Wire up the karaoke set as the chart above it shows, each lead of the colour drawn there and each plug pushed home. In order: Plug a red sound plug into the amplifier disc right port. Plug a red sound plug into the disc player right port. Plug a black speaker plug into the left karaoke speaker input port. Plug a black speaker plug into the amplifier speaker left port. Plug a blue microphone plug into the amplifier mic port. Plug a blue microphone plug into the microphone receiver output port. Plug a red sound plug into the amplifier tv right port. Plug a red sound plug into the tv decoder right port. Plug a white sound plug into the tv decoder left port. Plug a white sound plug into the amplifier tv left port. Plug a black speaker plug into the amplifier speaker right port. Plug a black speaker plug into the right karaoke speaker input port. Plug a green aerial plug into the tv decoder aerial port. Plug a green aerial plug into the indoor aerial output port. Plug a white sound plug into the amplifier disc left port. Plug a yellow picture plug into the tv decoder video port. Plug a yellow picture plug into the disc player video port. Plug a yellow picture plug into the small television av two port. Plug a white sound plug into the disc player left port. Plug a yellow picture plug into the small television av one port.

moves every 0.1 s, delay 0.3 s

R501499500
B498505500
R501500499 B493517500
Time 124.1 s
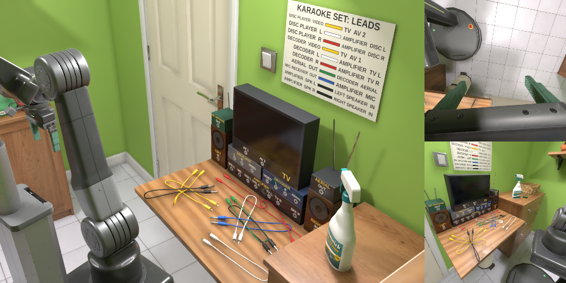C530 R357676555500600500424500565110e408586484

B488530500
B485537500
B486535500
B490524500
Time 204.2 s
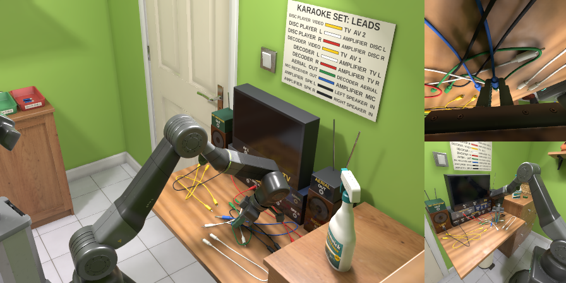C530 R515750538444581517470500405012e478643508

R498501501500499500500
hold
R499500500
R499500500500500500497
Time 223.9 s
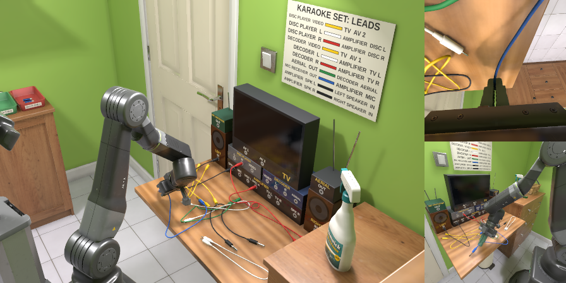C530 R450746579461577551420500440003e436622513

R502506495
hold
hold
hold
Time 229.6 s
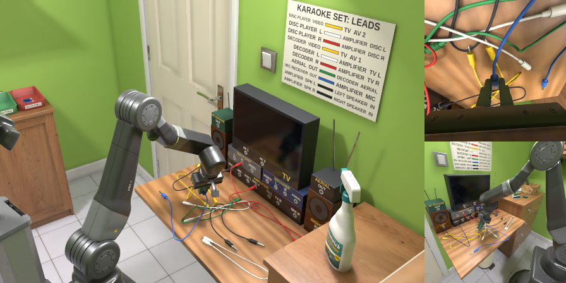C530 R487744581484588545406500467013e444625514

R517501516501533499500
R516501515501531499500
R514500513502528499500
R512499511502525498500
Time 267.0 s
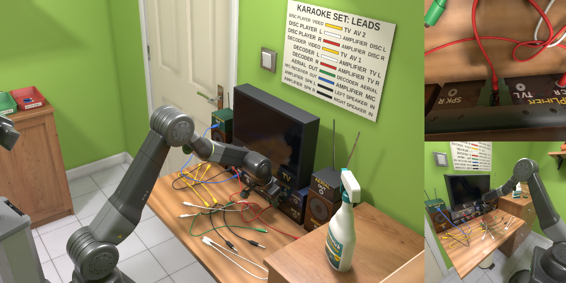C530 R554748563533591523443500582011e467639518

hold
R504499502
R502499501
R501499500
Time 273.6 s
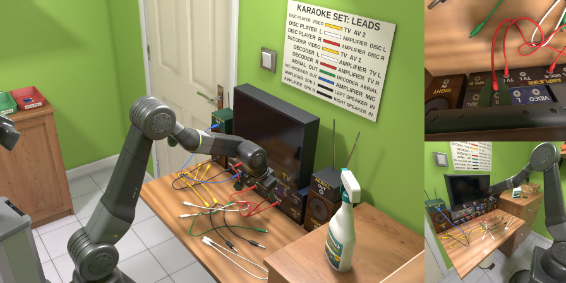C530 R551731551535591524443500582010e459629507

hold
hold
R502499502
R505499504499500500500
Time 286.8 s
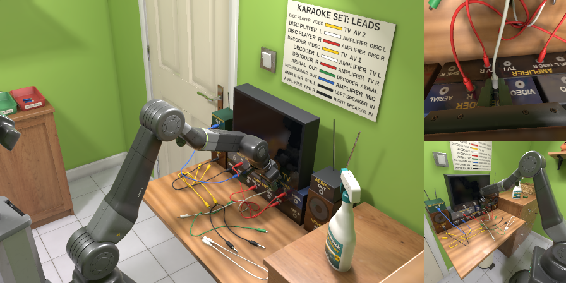C530 R553732568537589526443499582013e460633515

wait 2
R496494498501500499500
R493487496
R484482493499500500500
R474482491498500501497
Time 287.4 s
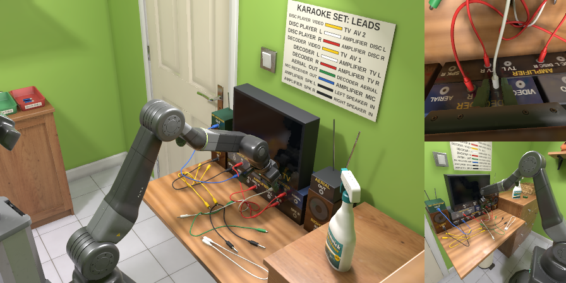C530 R553732568537589526443499582021e460633515

R461492491498500503500
R451505493496500506500
R447512494495500507500
R445514494495500507500
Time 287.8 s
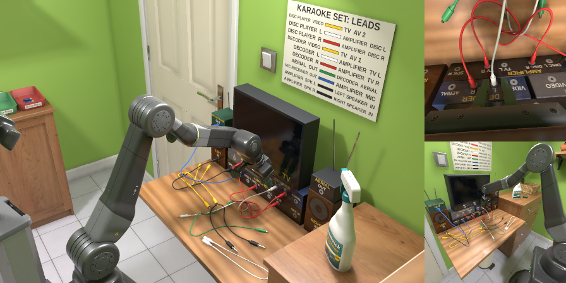C530 R542725564536590525443500582021e451626510

R445514494495500507500
R446513494495500507497
R450512495496500507500
R456511495497500506500
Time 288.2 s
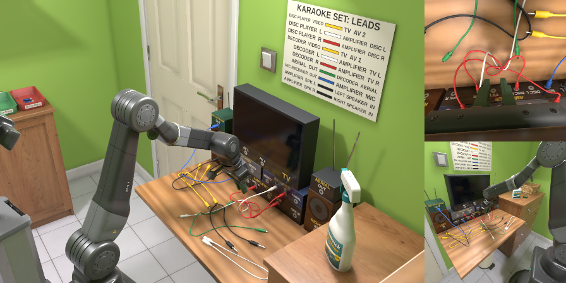C530 R521730562528594519443500582018e443622508

R468508496497500505500
R480504497
R491502499499499502500
hold
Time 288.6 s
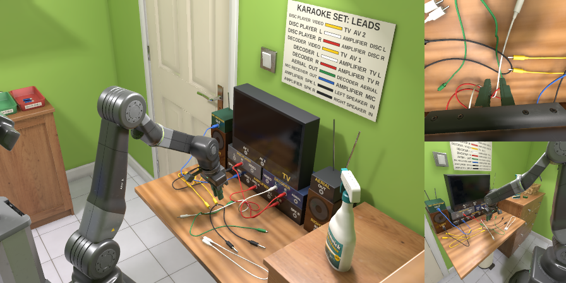C530 R500736559519597513443500582015e435619507

hold
hold
R496505497499503501500
R492512494498506503500
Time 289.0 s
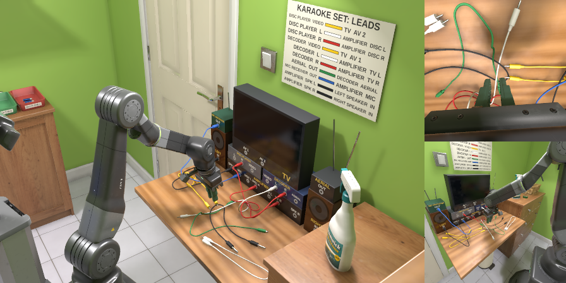C530 R497737559517598512442500582015e434619507

R488519491498508505500
R486524490497509505500
R489523492498507504500
R493519495499505503500
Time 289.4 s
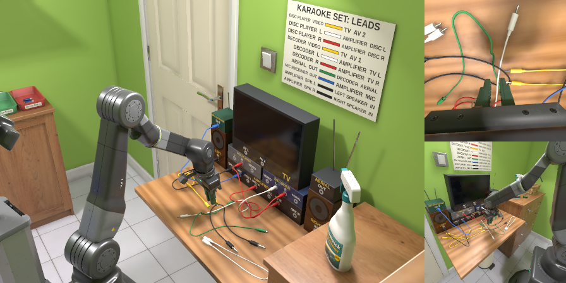C530 R495740558514599509448500585015e434619508

R496514497
R498510499
R500505499
R500501499
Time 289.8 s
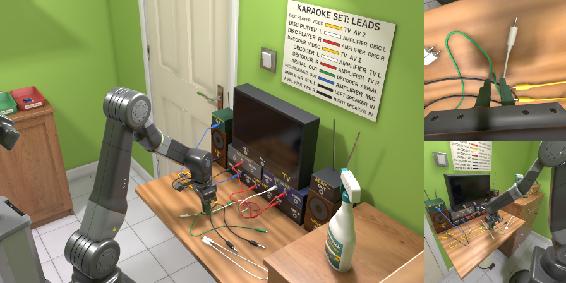C530 R491750555509599505456500590015e437622513

hold
R499499500500500500485
hold
hold
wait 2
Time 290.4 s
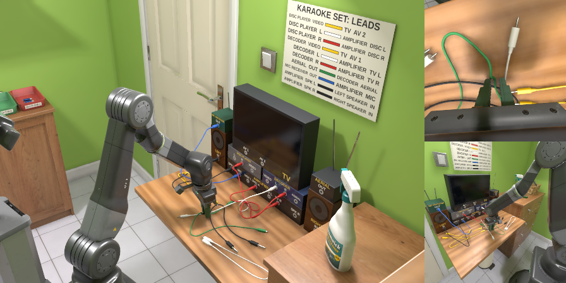C530 R491752555509599505456500590015e439623514

hold
hold
hold
R500499494500495500500
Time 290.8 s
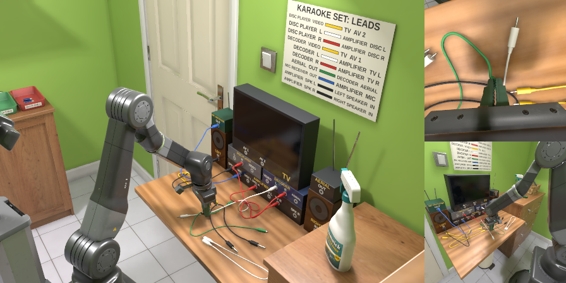C530 R491752555509599505456500590003e439623514

R501498490500489499500
R501497487501485499500
R502496485501483499500
R502496484500482499500
R501496485500482499500
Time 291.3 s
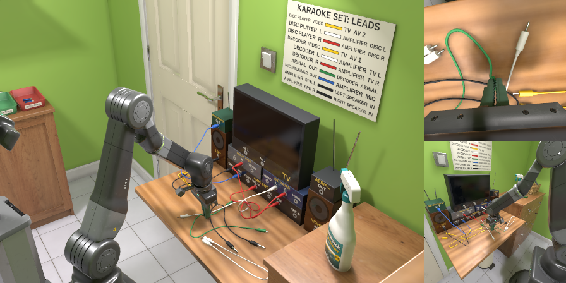C530 R491752552509599506446500584003e438623513

R501495485501482499500
R500493484502482499500
R497487484503484498500
R494479484504487497500
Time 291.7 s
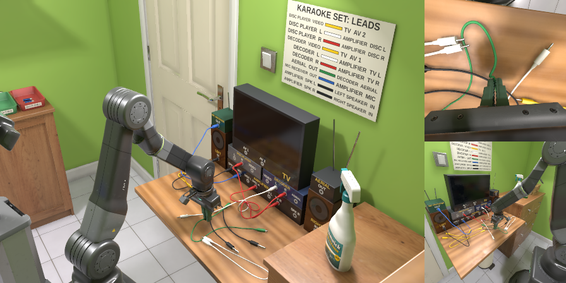C530 R492750545508599510423500564003e438620507

R492475486505489497500
R491473489506491497500
R489471492507492497500
R487468494508492497500
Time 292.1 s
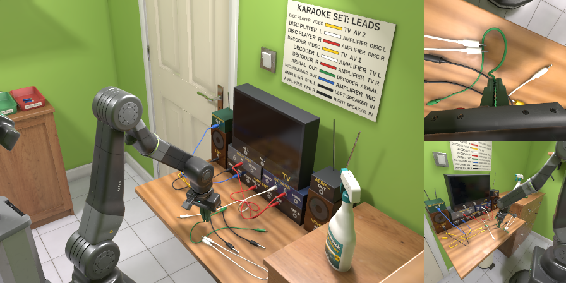C530 R490742538509598518411500546003e431615496

R484466497508492497500
R483466500508492497500
R486472502507493498500
R491480502505495499500
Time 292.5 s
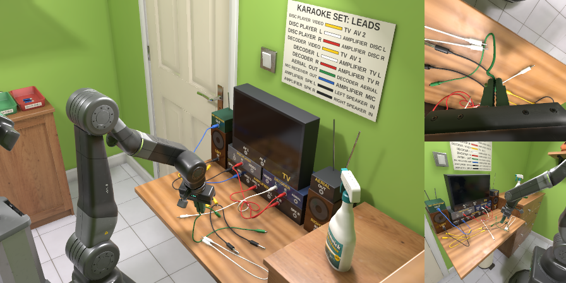C530 R484728535511594531406500534003e418611481

R496490502503497499500
R499497501
hold
hold
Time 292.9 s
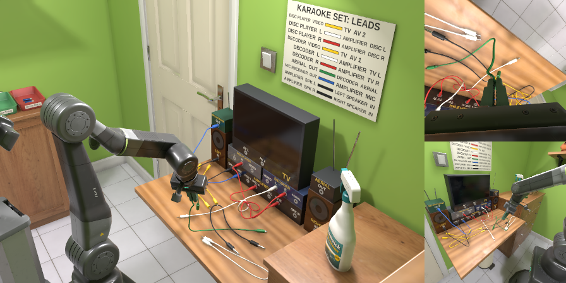C530 R480719536511591539404500527003e410610474

hold
hold
hold
hold
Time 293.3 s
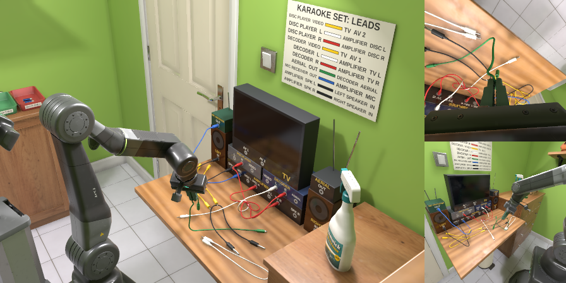C530 R480719536511591539403500526003e410610474

R500500500
hold
hold
hold
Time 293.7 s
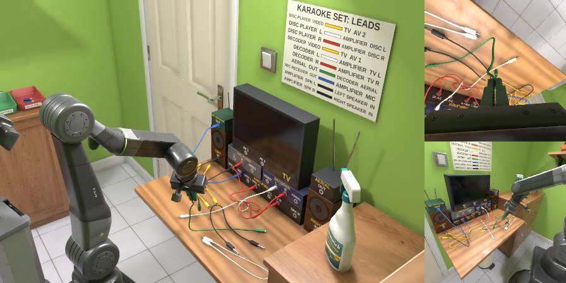C530 R480719536511591539403500526003e410610474

hold
hold
hold
hold
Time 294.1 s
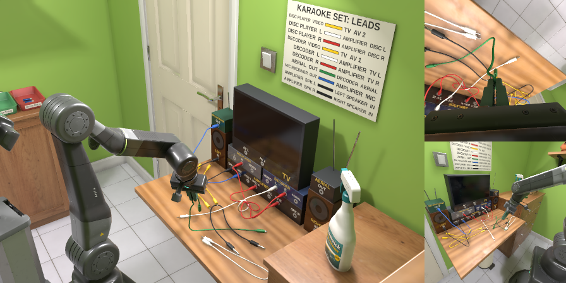C530 R480719536511591539403500526003e410610474

R498508499500501500500
R496516498500503500500
R493523496499507500500
R488527492497509501500
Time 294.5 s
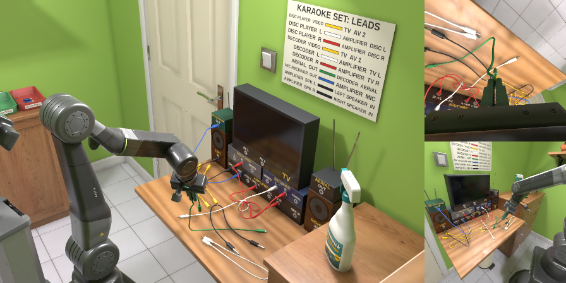C530 R480720536511591539404500527003e410610474

R483526487496510502500
R479523484494511503500
R479522483493510503500
R481524485493509503500
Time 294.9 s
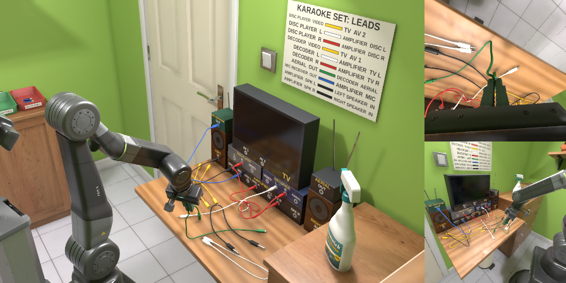C530 R476730533514593535407500537003e412610476

R484526487493508504500
R486525488493506505500
R489521491494504504500
R492516494495503503522
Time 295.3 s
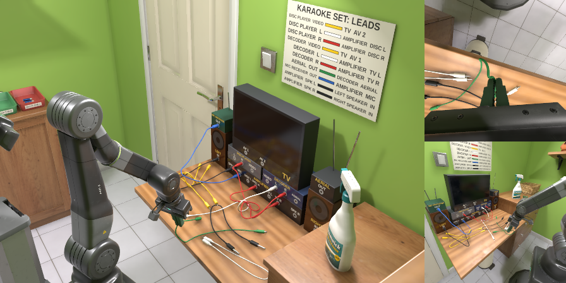C530 R466742526513597522414500552003e415611481

R495509496
hold
hold
R500500500
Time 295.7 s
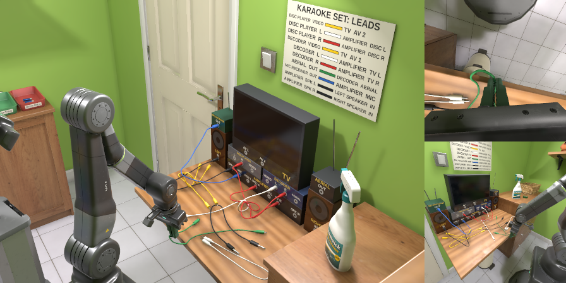C530 R463750523510599514417500556003e419612487

hold
hold
hold
hold
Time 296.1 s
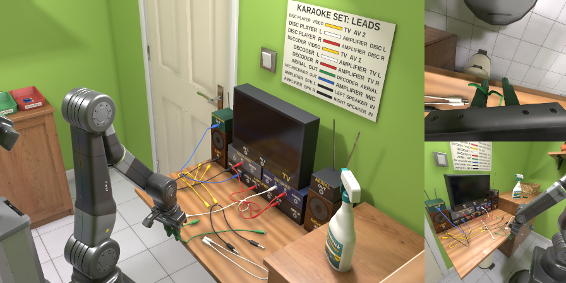C530 R463750523510598514417500556025e419612487

R500492500
R501483501
R501475502
R503470502500501500500
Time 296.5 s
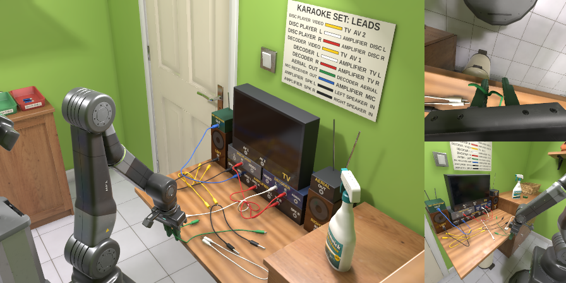C530 R463749523510599514417500556025e419612487

R510468503501505500500
R520473505502509499497
R537487507503516497496
R552501508503523496508
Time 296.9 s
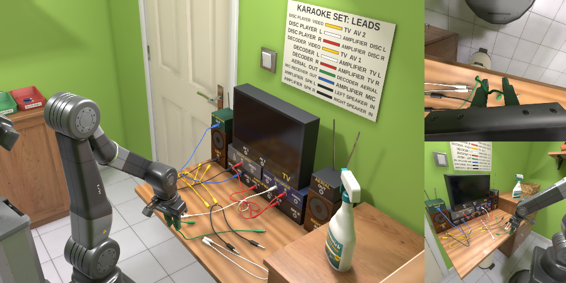C530 R465736524510598515419500558025e410610475

R559508508503526495500
R559509508504526494500
R558508507504526493497
R558508507503526493500
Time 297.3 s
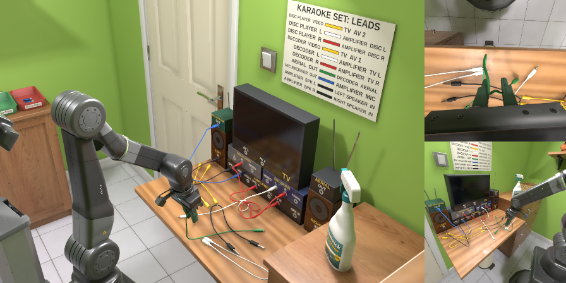C530 R486734527520597515441500581023e419611484

R558508507502526493500
R558508506501526493508
R554507506501524493500
R547507505500522493500
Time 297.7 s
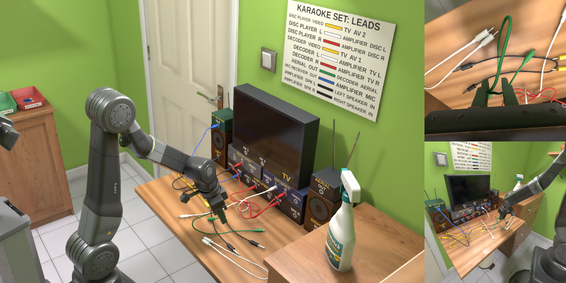C530 R512737530533594508477500597023e435616496

R534505503500516494500
R522503502500510496500
R510500501500505498500
hold
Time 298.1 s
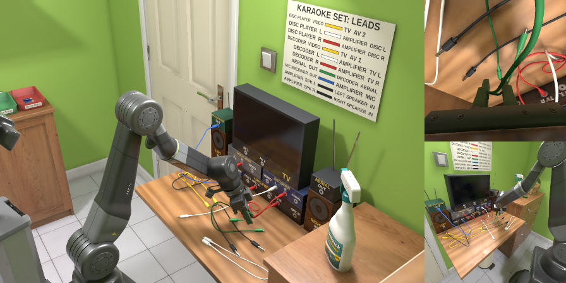C530 R531740532541591497507500600021e447622504

R499499500
hold
hold
hold
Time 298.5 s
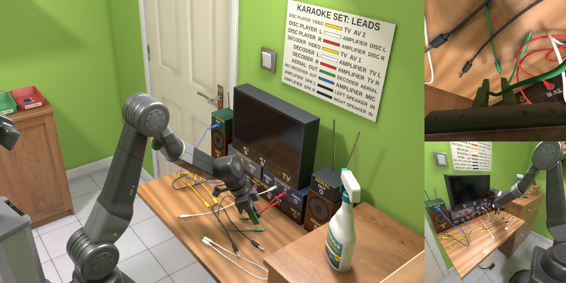C530 R535741533543590494513500599021e451624506

hold
R498499499
hold
hold
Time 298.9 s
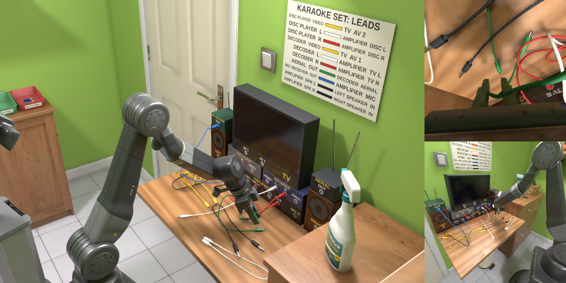C530 R535741533543590494513500599021e451625506

R499499500
hold
R499499500500500500490
R499499500500500500490
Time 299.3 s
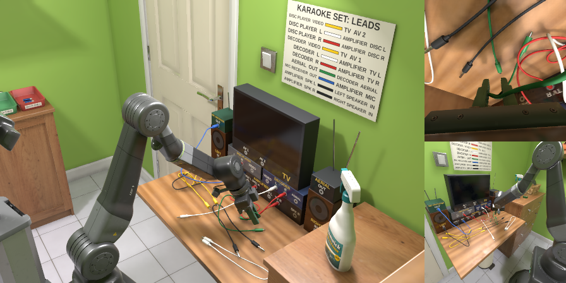C530 R535741533543590494513500599021e451624506

R499499499500500500490
hold
R500499499500500500494
R500499500500500500494
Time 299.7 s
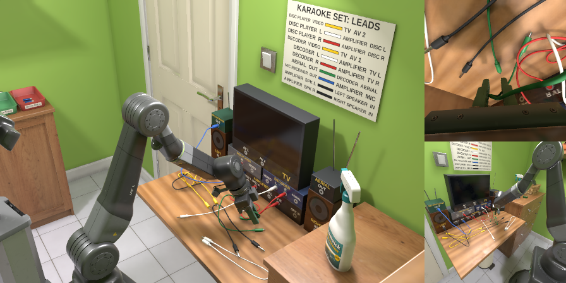C530 R535741533543590494513500599011e450624506

hold
hold
hold
hold
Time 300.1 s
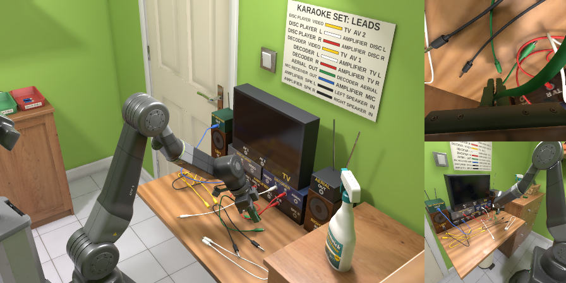C530 R535741533543590494513500599004e451624506

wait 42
R503498495
R508497489
R513495485
R515494483
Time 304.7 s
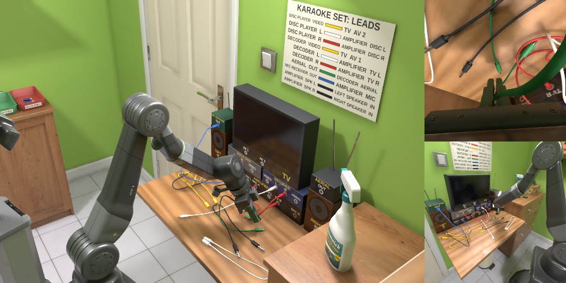C530 R535741533543590494513500599004e451624506

R513491482
R510486481500500499500
R502479483
R494475486
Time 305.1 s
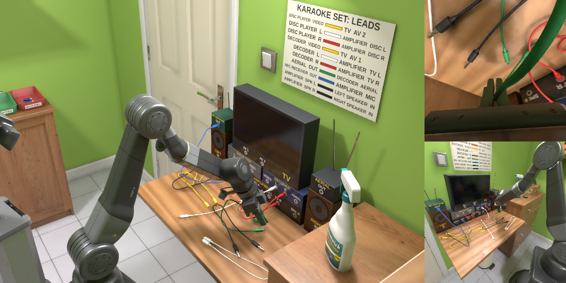C530 R541739526543590494513500599004e453624504

R489473488
R487473490
R488477492
R492484495
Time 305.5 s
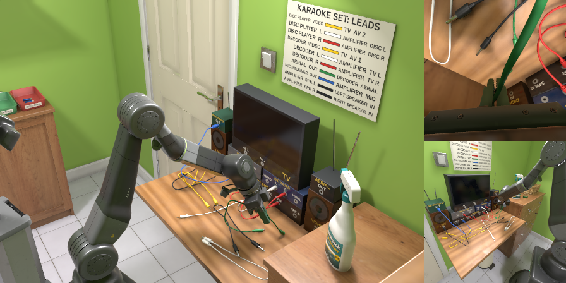C530 R541729519544590494513500599004e449621498

R496492498
R498497499
hold
hold
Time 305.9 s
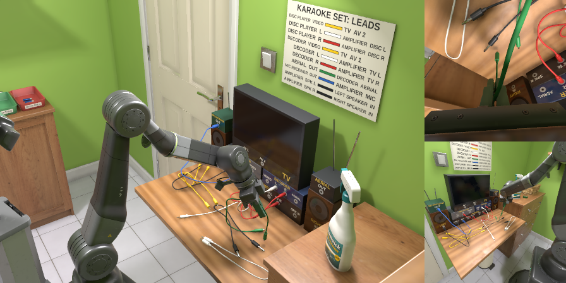C530 R537721516544590494513500599004e440617493

hold
hold
hold
hold
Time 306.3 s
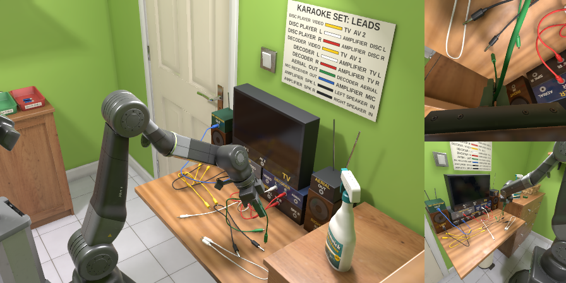C530 R537721516543590494513500599004e440617492

hold
hold
hold
hold
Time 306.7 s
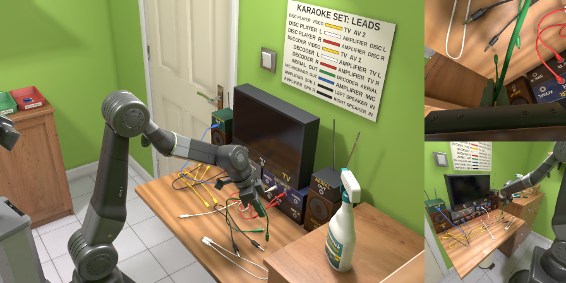C530 R537721516543590494513500599004e440617492

hold
hold
hold
R498491500
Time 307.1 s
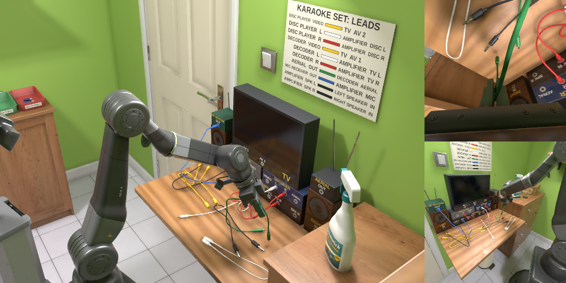C530 R537721516543590494513500599004e440617492

R494484502500498500500
R479485508500489500500
R462489515500479500500
R451493518500475500500
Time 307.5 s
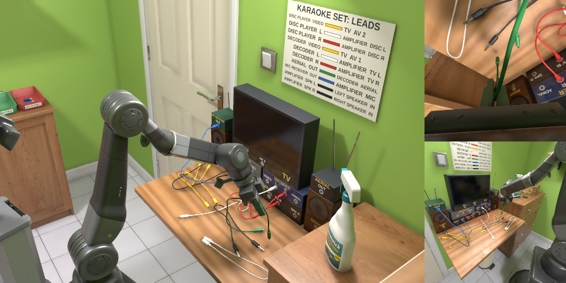C530 R537718516543590494513500599004e439617492

R449496520500473500500
R450499523500472501500
R451500526500472501500
R455501530501471500500
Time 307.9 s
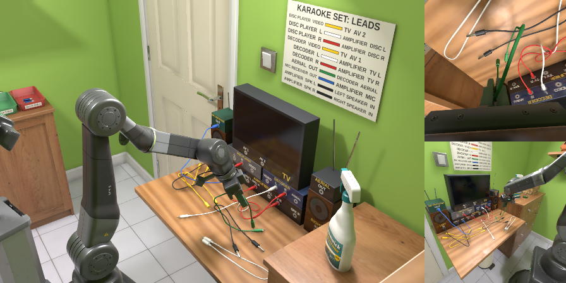C530 R520714523543590508482500598004e426613486

R458503534501471501500
R463506538500471501500
R469509539500472501500
R478517529501479501500
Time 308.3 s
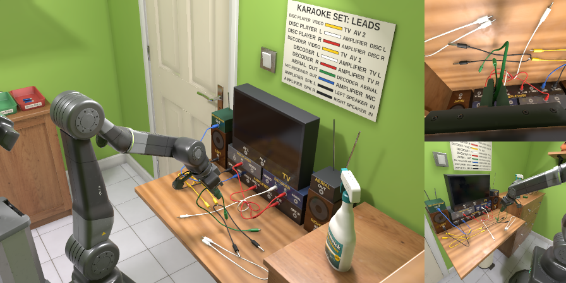C530 R497715537534590527437500578004e413611478

R486525516501486501500
R488527499499493501500
R486524485498497501500
R483522478498499502500
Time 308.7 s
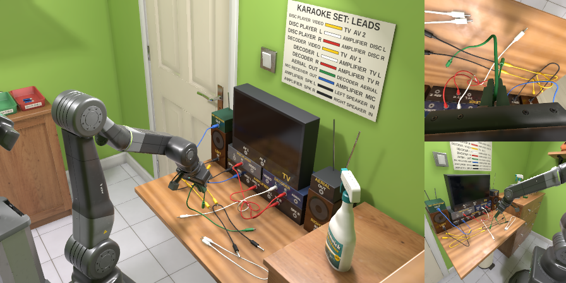C530 R487721549524590536417500555004e415611480

R483521476498500502500
R483520476498500501500
R483521477498501501500
R484522479498501501500
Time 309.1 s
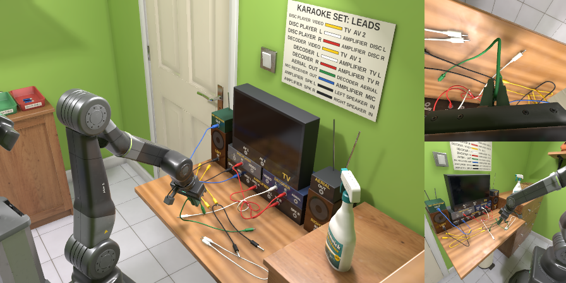C530 R481731542521591535414500552004e417611483

R485522481499501501500
R486522483499502501500
R487522484
R489519486500501500500
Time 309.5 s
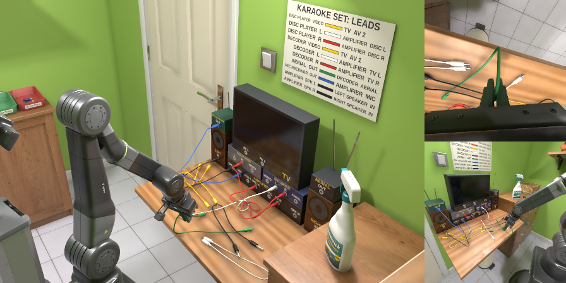C530 R474741532520592532415500552004e417611483

R492514489500501500540
R496507494500501500540
R498503498500500500540
R499500500500500500540
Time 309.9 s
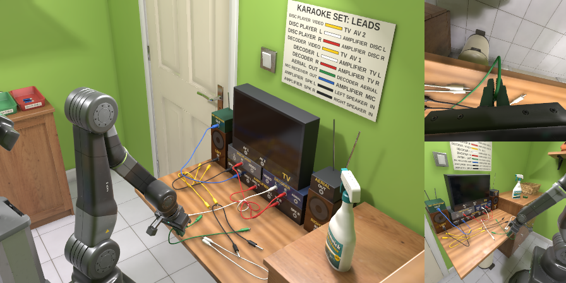C530 R468751525520593531416500554004e421612488

R500499500500500500540
R500500500500500500530
hold
hold
